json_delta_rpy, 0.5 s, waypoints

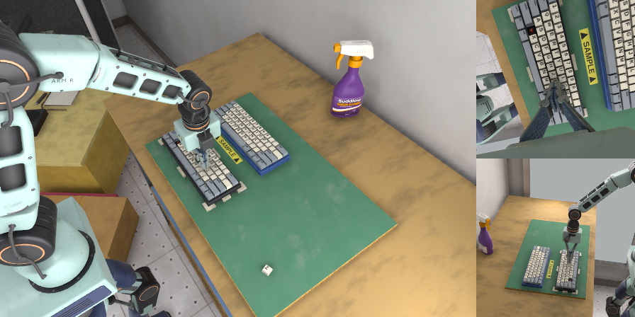R 439 63 1032, 0 14 -99, 100 -1 0, 0. Base. Camera 243 -511 1754, 30 56 -77, 83 -55 -8

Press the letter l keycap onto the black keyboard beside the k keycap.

{"arm": {"position": {"x": -1.3, "y": -17.8, "z": 11.3}, "rotation": {"roll": -3.9, "pitch": 0.1, "yaw": -3.9}, "grip": 0.22}, "base": {"forward": -0.2, "left": 0.0, "turn_left": 0.0}}
